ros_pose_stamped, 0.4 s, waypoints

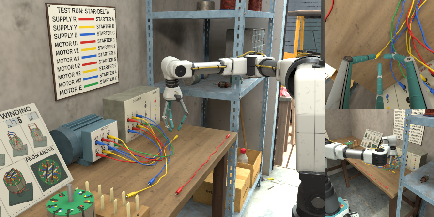R 593 -378 56, 0 -10 -100, 99 16 -2, 27, tips 0 -20 200, 17 10 200, -17 10 200. Base. Camera 74 900 533, 40 -88 -27, -91 -41 -1
pose: {position: {x: 0.5928, y: -0.3782, z: 0.0561}, orientation: {x: 0.645, y: 0.762, z: -0.037, w: 0.031}}
gripper: {position: 0.0269}
thumb: {thumb_x: 0.0000, thumb_y: -0.0196, thumb_z: 0.1995}
index: {index_x: 0.0170, index_y: 0.0102, index_z: 0.1996}
middle: {middle_x: -0.0172, middle_y: 0.0103, middle_z: 0.1997}
base: {forward: 0.0000, left: 0.0000, turn_left: 0.000}

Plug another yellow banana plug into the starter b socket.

pose: {position: {x: 0.5937, y: -0.3822, z: 0.0223}, orientation: {x: 0.652, y: 0.757, z: -0.037, w: 0.030}}
gripper: {position: 0.0052}
thumb: {thumb_x: 0.0000, thumb_y: -0.0121, thumb_z: 0.1975}
index: {index_x: 0.0087, index_y: 0.0051, index_z: 0.1971}
middle: {middle_x: -0.0084, middle_y: 0.0051, middle_z: 0.1972}
base: {forward: 0.0000, left: 0.0001, turn_left: 0.000}
